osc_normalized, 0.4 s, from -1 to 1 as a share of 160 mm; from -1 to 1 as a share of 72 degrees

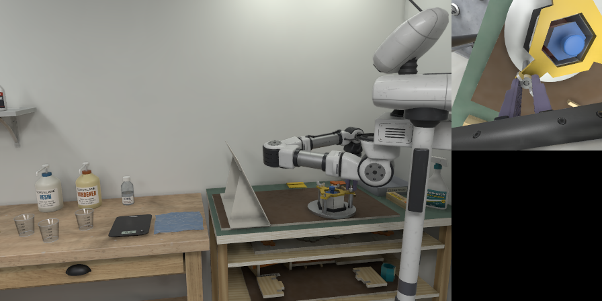R 368 -287 941, -1 0 -100, 99 -15 0, 17. Base. Camera 89 1214 1416, 50 -84 -21, -86 -51 -3

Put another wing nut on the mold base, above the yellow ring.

[0.000, 0.000, 0.000, 0.000, 0.000, 0.000, 0.13, 0.000, 0.000, 0.000]
